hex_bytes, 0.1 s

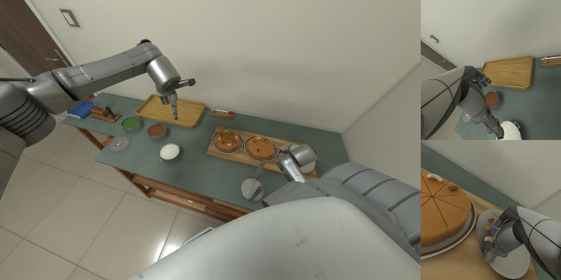R 426 685 411, 1 100 2, 56 -2 83, 7, tips 17 34 122, 18 67 124, 7 47 80, -11 43 71. L -172 413 520, 0 100 0, 46 0 -89, 104, tips 9 10 133, 25 -112 135, 7 -113 135, -11 -113 131. Base. Camera 1504, 0 78 63, 100 0 0

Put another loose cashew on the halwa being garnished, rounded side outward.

800800800800800800F217FC81C7FF8037E27F9800800800800800800800800800800800800000800800800800800800800800800800800800800800800
